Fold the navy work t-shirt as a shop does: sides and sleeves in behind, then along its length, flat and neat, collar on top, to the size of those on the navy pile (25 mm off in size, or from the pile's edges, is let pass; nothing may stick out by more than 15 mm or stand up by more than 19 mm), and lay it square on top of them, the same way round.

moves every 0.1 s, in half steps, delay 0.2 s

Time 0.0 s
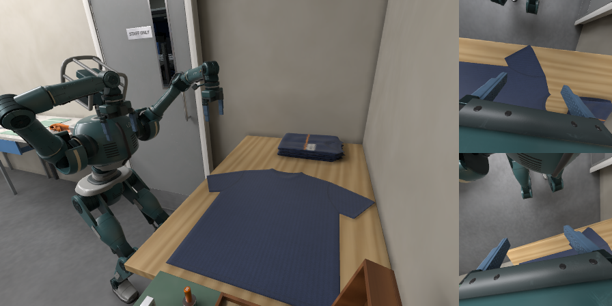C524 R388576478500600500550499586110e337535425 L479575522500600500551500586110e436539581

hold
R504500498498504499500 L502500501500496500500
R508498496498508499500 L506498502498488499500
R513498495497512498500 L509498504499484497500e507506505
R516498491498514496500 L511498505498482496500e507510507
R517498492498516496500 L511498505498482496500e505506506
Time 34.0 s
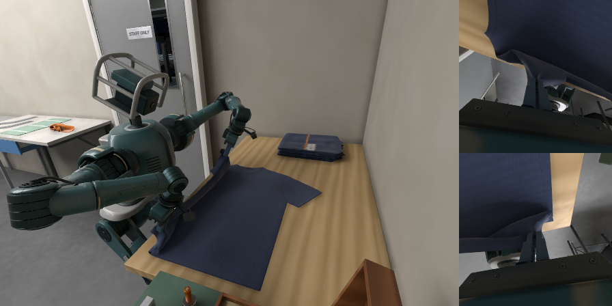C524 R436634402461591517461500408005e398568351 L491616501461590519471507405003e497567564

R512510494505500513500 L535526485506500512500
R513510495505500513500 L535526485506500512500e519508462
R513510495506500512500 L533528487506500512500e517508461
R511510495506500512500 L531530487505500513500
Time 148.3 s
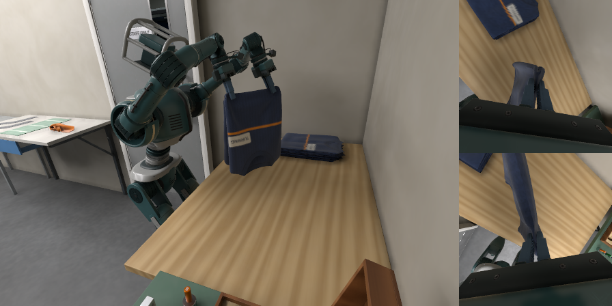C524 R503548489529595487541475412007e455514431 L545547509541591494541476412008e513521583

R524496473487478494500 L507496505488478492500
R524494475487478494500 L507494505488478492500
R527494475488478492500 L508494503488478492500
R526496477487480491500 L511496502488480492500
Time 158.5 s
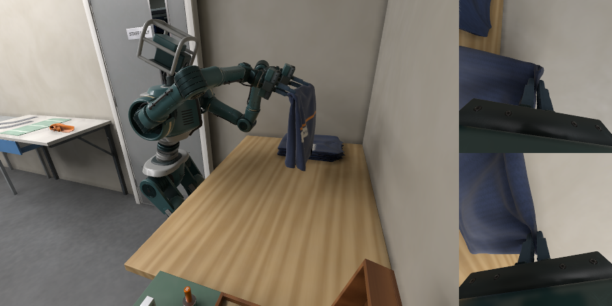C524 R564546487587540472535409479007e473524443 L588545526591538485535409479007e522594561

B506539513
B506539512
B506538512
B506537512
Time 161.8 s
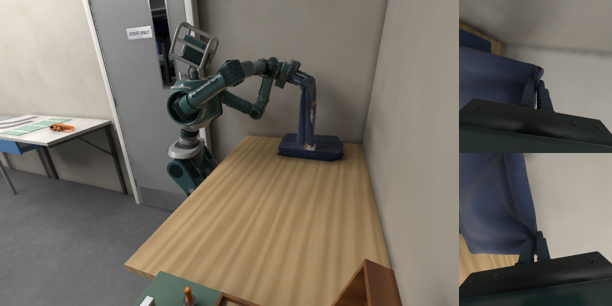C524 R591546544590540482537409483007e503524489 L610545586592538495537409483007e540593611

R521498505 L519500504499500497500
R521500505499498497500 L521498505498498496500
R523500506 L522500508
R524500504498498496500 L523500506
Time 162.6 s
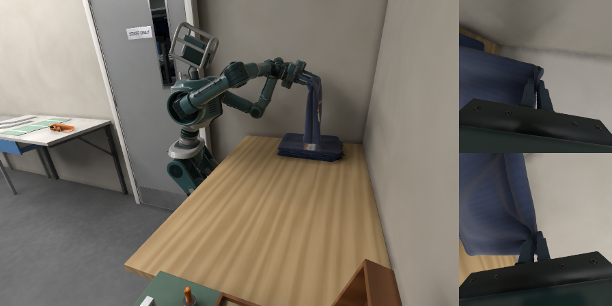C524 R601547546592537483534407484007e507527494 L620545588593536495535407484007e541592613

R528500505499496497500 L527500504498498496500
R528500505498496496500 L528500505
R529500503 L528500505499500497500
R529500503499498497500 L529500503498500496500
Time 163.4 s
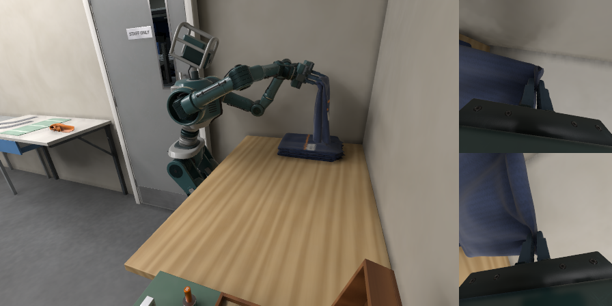C524 R613547547593533486531406486007e512531499 L632545589595532495531406487007e543589615

R532500500499498497500 L530498499498498496500
R531500497499496497500 L530500499
R532500495501498496500 L531502497499500497500
R532500495499498494500 L531500497499500494500
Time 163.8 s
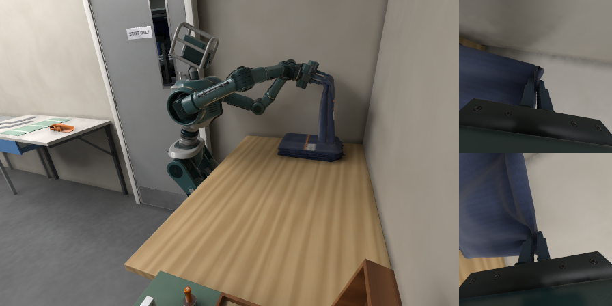C524 R619547547594531487530405487007e514533502 L638545589595530495529405488007e544587616

R533502498 L532500495
R533500494499498497500 L534502497498500496500
R533500494501496496500 L535502495
R536502493499496494500 L535502495498500496500
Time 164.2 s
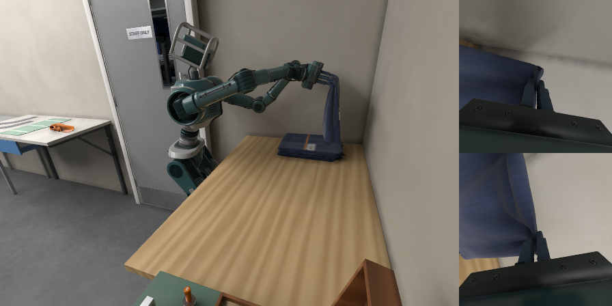C524 R627547546595529488527405488007e516536506 L646546588596528495527404488007e545583616

R536504493 L535502492
R535504495499498497500 L535502492498500496500
R533504494501496496500 L533504494498500496500
R532502493499496494500 L532504493
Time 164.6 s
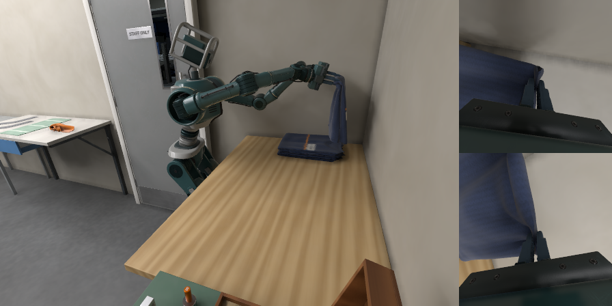C524 R634548545596527490525404489007e518539511 L653546587596526495526404489007e546578615

R529504493 L529504493499500497500
R526504494499498497500 L526504494
R525504495 L523506494499500497500
R522504493 L521504495499500497500
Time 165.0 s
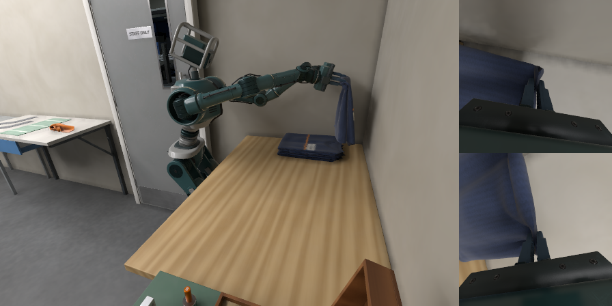C524 R640549543597524492523403490007e520543516 L659547586597524495524403490007e547572614

R518506495 L516504494
R513504495499500497500 L512506496
R511506495 L509506497
R508508496 L509508497
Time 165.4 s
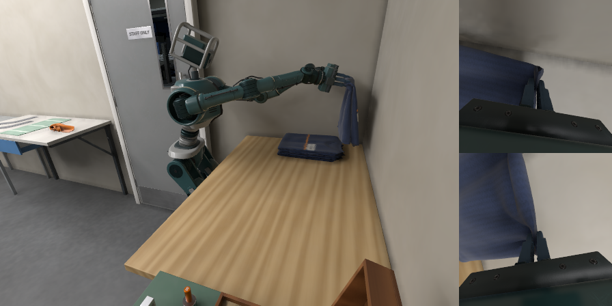C524 R645550542597523493523403490007e521546522 L664548584597523495523403490007e547568613

R507508497 L508508496
R507508497 L507508497
R507510497 L506510499
R507512497 L506510499
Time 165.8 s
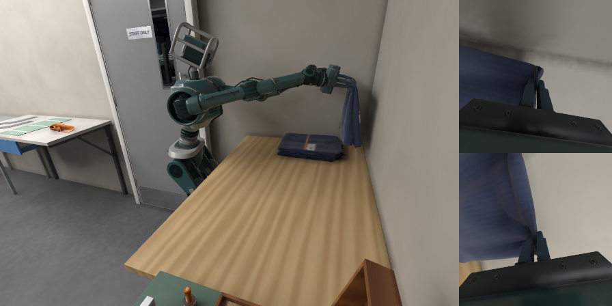C524 R647552541597523493522403490007e522548524 L665550583597523495523403490007e547566613

R506512499 L504512498
R506510499 L504512498
R504510498 L504514498
R504512498 L504510498
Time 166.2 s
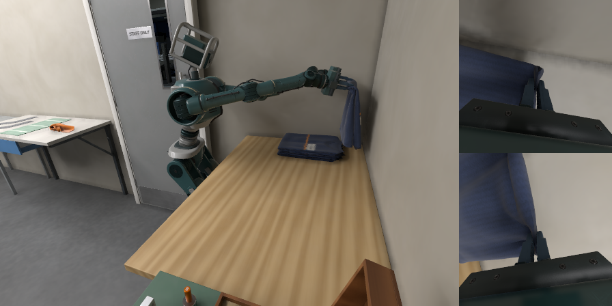C524 R648554541597523493522403490007e522550527 L666552583597523495523403490007e547565613

R502514497 L503512499
R503512499 L503512499
R503510499 L503512499
R502510501 L501510498
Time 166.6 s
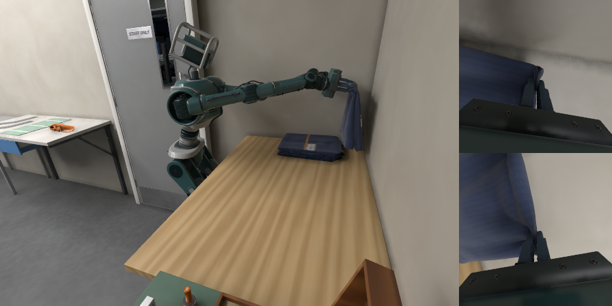C524 R648557540597523493522403490007e522552528 L667555583597523495523403490007e547565612

R501510498 L500510500
R501510498 L500510500
R500510500 L500510500
R500510500 L500508500
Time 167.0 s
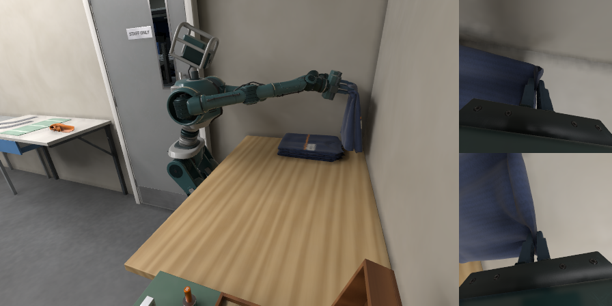C524 R649559540597523493522403490007e522553529 L668557582597523495523403490007e547566612

L500504500
hold
hold
hold
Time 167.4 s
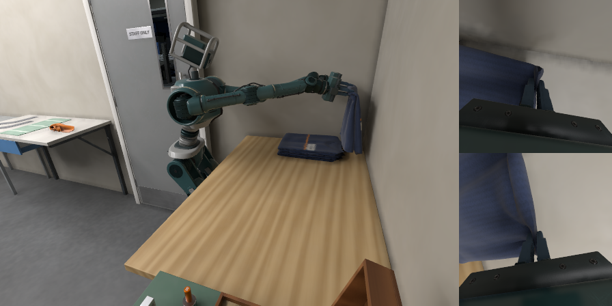C524 R649560540597523493522403490007e522553528 L668559583597523495523403490007e547567612

hold
hold
R498498499
hold
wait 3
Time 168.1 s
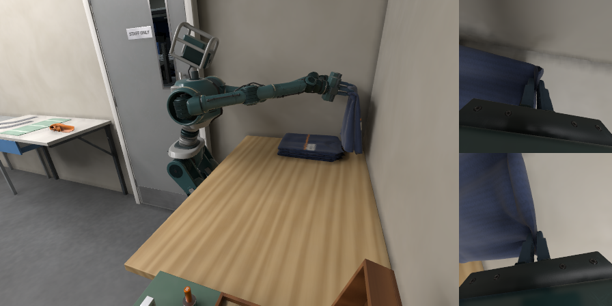C524 R649560540597523493522403490007e522553527 L668559583597523495523403490007e547567612

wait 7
R495502504501500503500 L493504503501500503500
R488506506501502506500 L487508505502500504500
R483508508502502508500 L484512509503500507500
R480510508503502509500 L483512508504500508500
R479512510503504509500 L480512508503500509500
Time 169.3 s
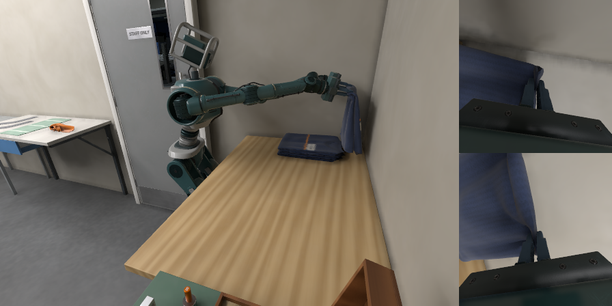C524 R647561541596526492525404489007e522551524 L666560583597525495525404489007e547572613

R478514511503504509500 L477512509503500509500
R475514512502502511500 L475514512505500511500
R472512510504502512500 L472514512505500511500
R470512511504504512500 L469512513505500511500
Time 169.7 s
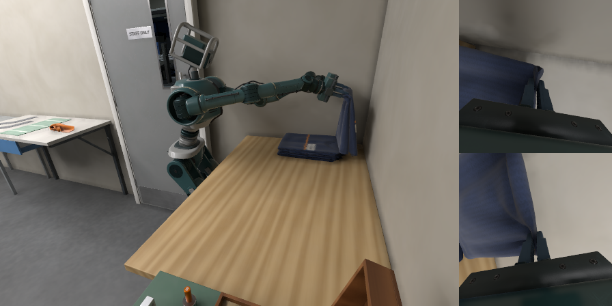C524 R642565543594534490532406486007e522549519 L661563586594533496532406486007e546577615

R468512515504504512500 L469514513505500511500e493528500
R467516516504504512500 L468516515505500511500
R467518513504502512500 L467518513505500513500
R467522513504504512500 L467522516505500513500
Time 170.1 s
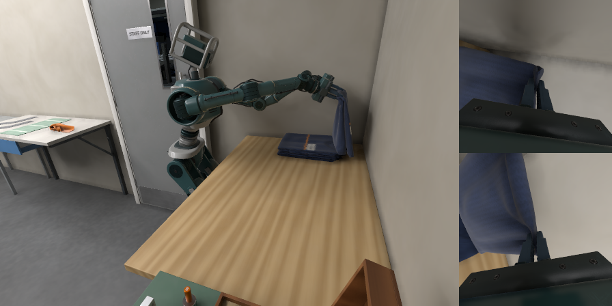C524 R636567546590542489540410482007e521547515 L654566588591541497539410483007e545584616

R465524515502504511500 L467524516505500511500
R466528518502504511500 L465528515505500511500
R467530513502504511500e497492493 L467528513505500511500
R467530513502504511500 L467530513505500511500
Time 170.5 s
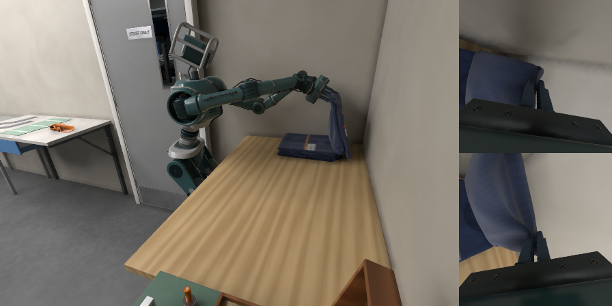C524 R629572549586549488546414480007e520546512 L648571591588547498546414480007e543590617

R467530513502502511500 L468532515504500508500
R468530515503502509500 L468530515503500507500
R468530515503502507500 L469530513503500507500
R471528514503500507500 L472528512503498507500
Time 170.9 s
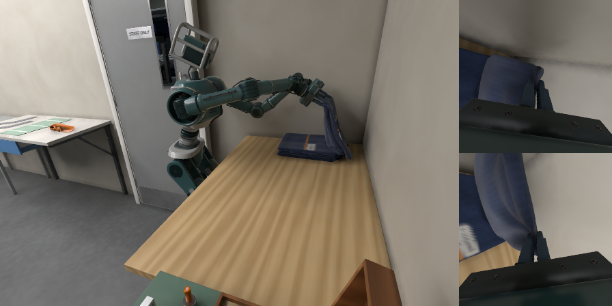C524 R622578552582555487552418477007e520545510 L641577594585553500551417477007e541597619

R472528512503500507500 L472528512503498507500
R473526511 L475526512501500506500
R476526510502500504500 L476524510502500504500
R479522510 L479522510502500504500
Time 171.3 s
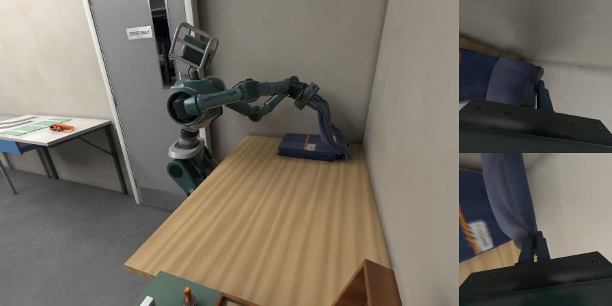C524 R615585555580559488555420475007e519546508 L634584597582557501555420476007e538602621

R480520508502500504500 L480522508
R483518508 L483518508501500503500
R485516507501500503500 L485516507
R489510505 L492510504
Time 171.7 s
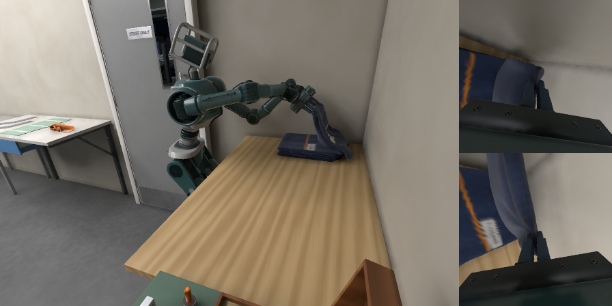C524 R611589557578561489557422474007e519547507 L630588599581558501557422475007e535607623

R497504501
hold
hold
R499500502
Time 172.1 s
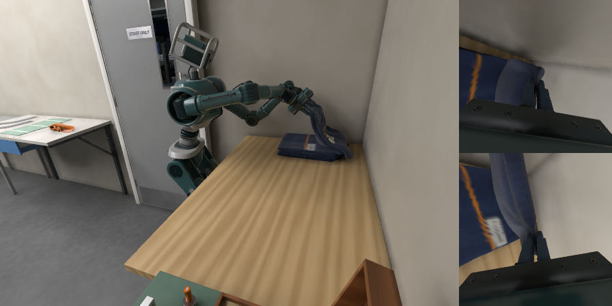C524 R610591557578561488557422474007e519547507 L629589600581559502557422475007e534608624

hold
hold
R499500502
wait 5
R494506501 L493506503502500501500
R489512505 L487512505
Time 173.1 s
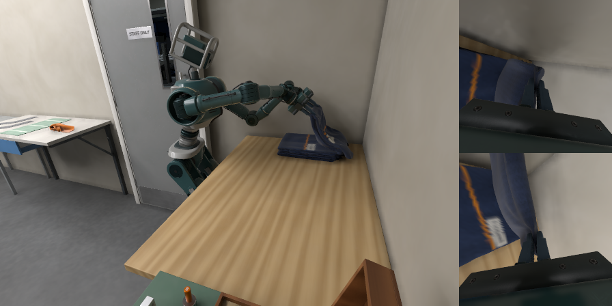C524 R610591558578561489557422475007e519547507 L629589600581559502557422475007e534608624

R485516507501500503500 L485516507501500503500
R483516508 L483518508501500503500
R480520508501500503500 L482518509501500503500
R480522508501500503500 L480520508
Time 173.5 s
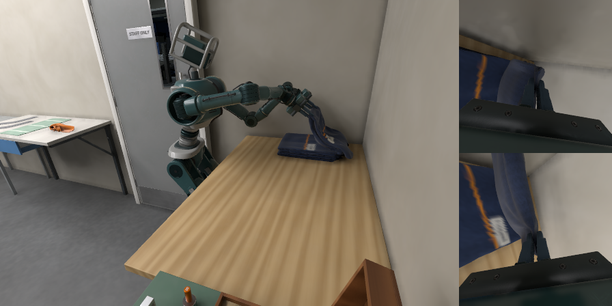C524 R607594559577562489558423474007e519548506 L626593601580560502558423474007e533611625

R479522510502500504500 L479522510501500503500e482520502
R479522510 L476524510502500504500
R476524510501500503500 L476526510
R473528511501500503500 L476528510502500504500
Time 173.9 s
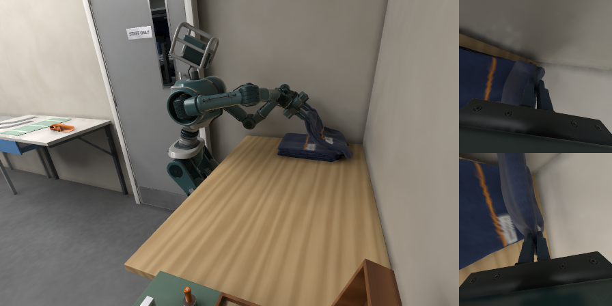C524 R602599561576564489560424474007e519550506 L621597603579561502560424474007e529615626

R472530512 L473530511
R473530511502500504500 L472528512
R473530511 L472530512501500503500
R472530512 L472530512
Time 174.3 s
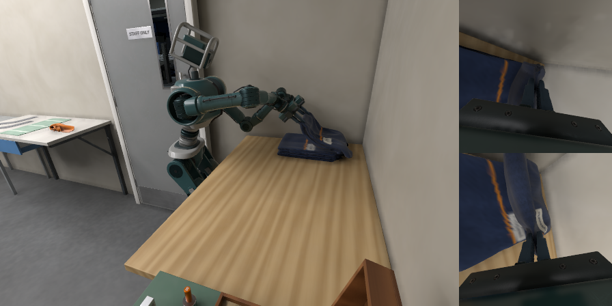C524 R597605563575566490561426473007e520552505 L615604606578563503561425473007e524620629

R469532513501500503500 L470532511501500503500
R469532513 L469532513
R470532511 L472532512502500504500
R472532512502500501500 L472532512
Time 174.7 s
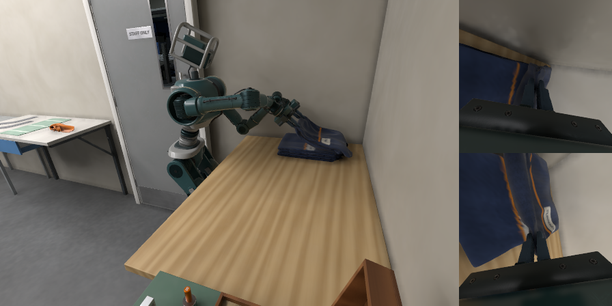C524 R591611566574567490562427473007e520555505 L610610608577564503562426473007e518625632

R472532512 L473532511
R473532511501500503500 L473532511
R475530512501500503500 L473532511502500501500e465518508
R475530512 L475530512
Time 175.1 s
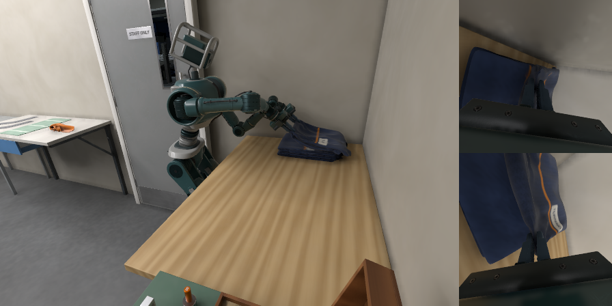C524 R585618568573567491563427472007e520558506 L604616610576565504563427472007e511629635

R476528510 L476528510501500503500
R479528510501500503500 L479528510
R480526508 L480526508
R482524509 L482524509
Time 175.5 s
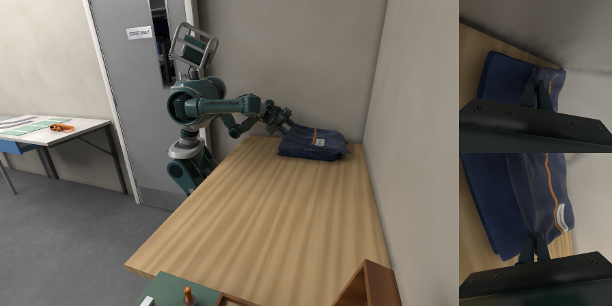C524 R580624570573568491564428472007e521561507 L599622612576565504564428472007e504633637

R483522508502500501500 L483522508501500503500
R484520506 L485522507
R487518505 L487518505
R488516506 L487516505
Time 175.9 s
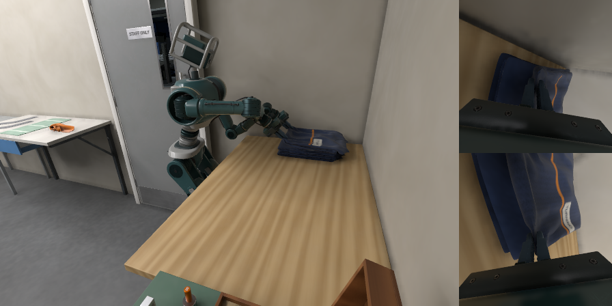C524 R577629572572569491564429471007e521564508 L596627614575566504564429472007e500635639

hold
hold
R500500500
Re501494503
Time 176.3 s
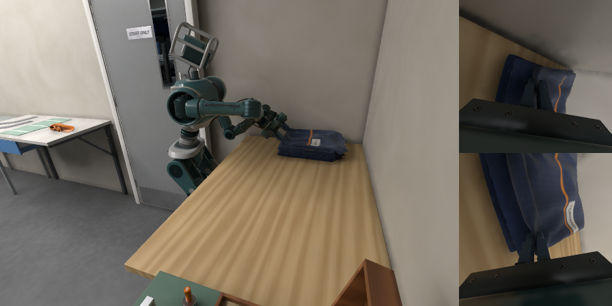C524 R575631572572569491564429471007e521566509 L594629615575566504564429472007e497635641

Le499500494
hold
hold
hold
hold
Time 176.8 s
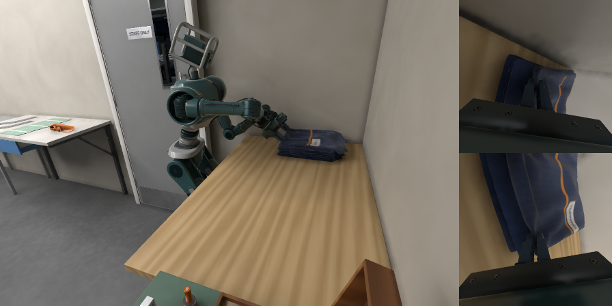C524 R575631572572569491564429471007e521565509 L594629615575566504565429472007e497635640

hold
R497500501 L497502501
R494502501498500499500 L496502502499500497500
R493502503 L495502504
R493502503499500497500 L493502503499500497500
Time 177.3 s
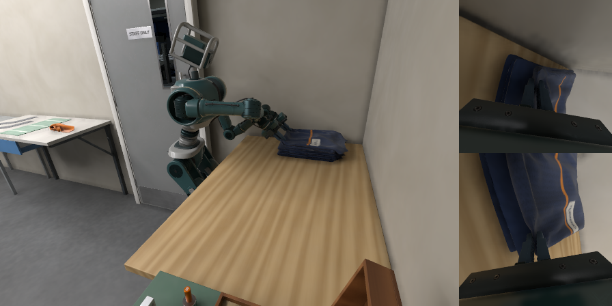C524 R575631572572568491564429472007e521565509 L594629615575566504564428472007e496636640

R494502501499500497500 L494502501498500496500
R494502501499500497505 L494502501499500497505
R496500502 L498500503
R499498502498500499503 L499498502500500500504
